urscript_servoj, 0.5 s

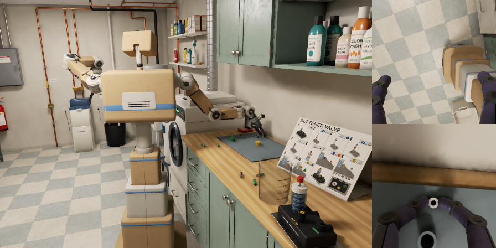R joints 14 31 68 61 3 -62 86, 216 -833 24, 18 -52 -84, -95 -32 -1, 12, tips 0 -15 147, 0 13 146. L joints 132 48 -122 106 -84 26 -128, 365 367 276, 0 0 -100, 0 -100 0, 126, tips 0 75 146, 0 -74 147. Torso joints 618. Base. Camera -1711 -242 642, 97 -2 -26, -2 -100 -2
servoj([0.2482, 0.5442, 1.1875, 1.0713, 0.0557, -1.0793, 1.5094]) # right
rq_move(231) # right
set_thumb([0.000, -0.015, 0.147]) # right
set_index([0.000, 0.013, 0.146]) # right
servoj([2.3051, 0.8435, -2.1271, 1.8535, -1.4642, 0.4482, -2.2415]) # left
rq_move(0) # left
set_thumb([0.000, 0.075, 0.146]) # left
set_index([0.000, -0.074, 0.147]) # left
set_torso([0.618])
set_base([0.000, 0.000, 0.0000])

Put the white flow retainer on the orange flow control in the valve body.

servoj([0.2445, 0.5406, 1.1848, 1.1165, 0.0629, -1.1214, 1.5057]) # right
rq_move(255) # right
set_thumb([0.000, -0.008, 0.144]) # right
set_index([0.000, 0.004, 0.143]) # right
servoj([2.3048, 0.8431, -2.1273, 1.8526, -1.4642, 0.4483, -2.2421]) # left
set_base([0.000, 0.000, -0.0002])
